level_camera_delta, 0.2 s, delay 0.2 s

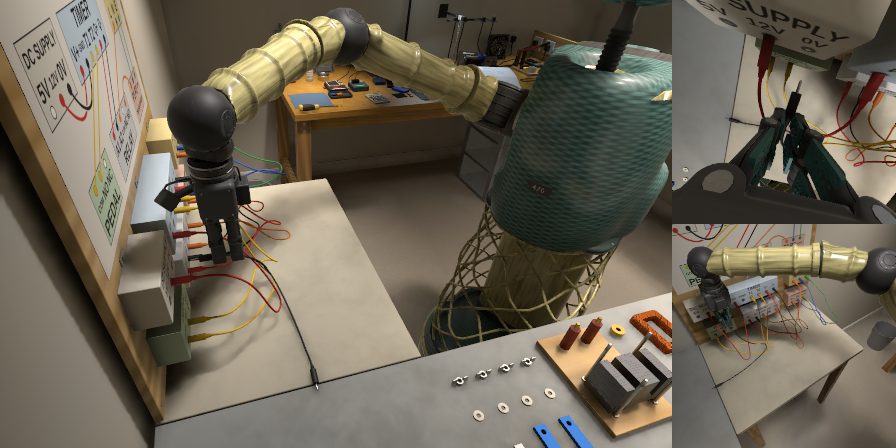R -173 444 507, 1 100 0, -28 0 96, 10. Base. Camera 676, 2 61 80, 100 -3 0

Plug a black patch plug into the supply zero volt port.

R497503498500500501490 B500500500
